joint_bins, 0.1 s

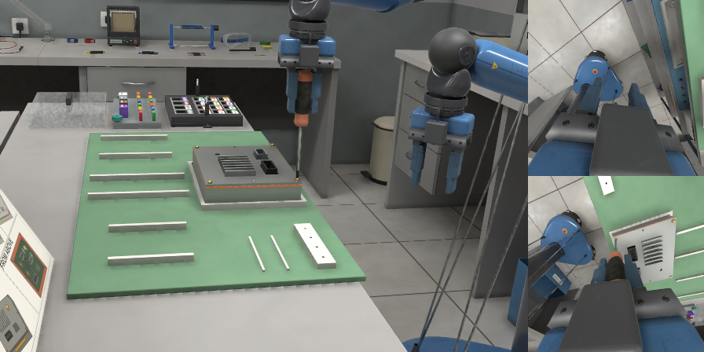R joints -33 49 47 0 -97 -50, 601 119 1064, 0 0 -100, 99 -12 0, 30. L joints 10 -4 111 0 -107 40, 401 270 967, 0 0 -100, 76 -65 0, 50. Torso joints 832. Base. Camera 919 1241 1342, -21 -92 -34, -98 20 5

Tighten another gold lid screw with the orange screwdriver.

128 128 128 128 129 84 1 128 128 128 128 128 128 136 128 128 128 128
